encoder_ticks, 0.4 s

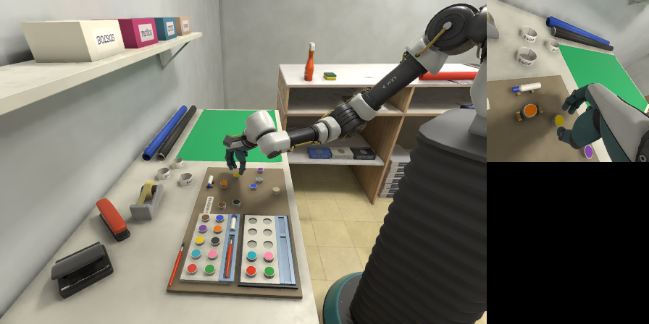R joints 12 32 81 -6 -90 84, 410 -556 903, 0 0 -100, 0 -100 0, 31, tips 14 24 124, 24 70 125, 6 70 125, -10 40 66, -21 40 59. Torso joints 441. Base. Camera 820 43 1374, -50 -69 -52, -80 60 -1
2188,2413,2967,1984,1021,2999,31,14,24,124,24,70,125,6,70,125,-10,40,66,-21,40,59,441,0,0,2048

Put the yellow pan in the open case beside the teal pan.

2185,2412,2961,1983,1029,3002,31,14,24,124,24,70,125,6,70,125,-10,41,66,-21,40,59,441,0,0,2048
